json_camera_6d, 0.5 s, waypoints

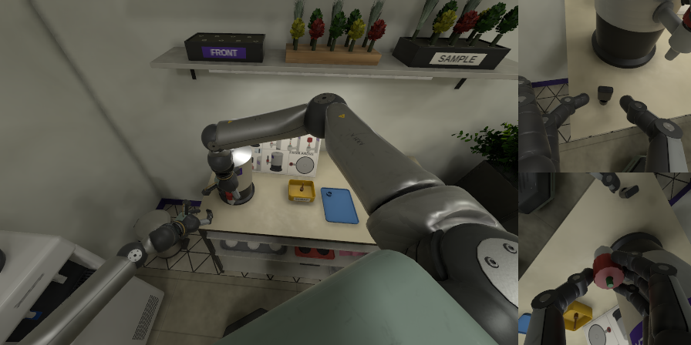R -115 87 749, 1 55 83, -69 -60 40, 32, tips 0 -21 144, 23 17 145, 0 29 148, -23 17 145. L -240 176 785, 26 -13 96, 94 23 -23, 39, tips 0 29 145, 23 -96 135, 0 -28 146, -23 -103 129. Base. Head -25 47. Camera 779, 0 -68 -73
{"right": {"position": [-0.115, 0.087, 0.749], "rotation": [-0.723, 0.579, -0.377, -0.691, -0.599, 0.405], "gripper": 0.032, "thumb": [0.000, -0.021, 0.144], "index": [0.023, 0.017, 0.145], "middle": [0.000, 0.029, 0.148], "ring": [-0.023, 0.017, 0.145]}, "left": {"position": [-0.240, 0.176, 0.785], "rotation": [0.195, -0.963, -0.184, 0.944, 0.235, -0.230], "gripper": 0.039, "thumb": [0.000, 0.029, 0.145], "index": [0.023, -0.096, 0.135], "middle": [0.000, -0.028, 0.146], "ring": [-0.023, -0.103, 0.129]}, "base": [0.000, 0.000, 0.000], "head": [-0.429, 0.817]}

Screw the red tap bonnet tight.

{"right": {"position": [-0.119, 0.085, 0.750], "rotation": [-0.553, 0.695, -0.459, -0.833, -0.463, 0.303], "gripper": 0.036, "thumb": [0.000, -0.023, 0.144], "index": [0.023, 0.019, 0.145], "middle": [0.000, 0.031, 0.148], "ring": [-0.023, 0.019, 0.145]}, "left": {"position": [-0.240, 0.177, 0.785], "rotation": [0.195, -0.963, -0.183, 0.944, 0.235, -0.231], "gripper": 0.039, "thumb": [0.000, 0.029, 0.145], "index": [0.023, -0.100, 0.132], "middle": [0.000, -0.028, 0.146], "ring": [-0.023, -0.103, 0.129]}, "base": [0.000, 0.000, 0.000], "head": [-0.428, 0.817]}
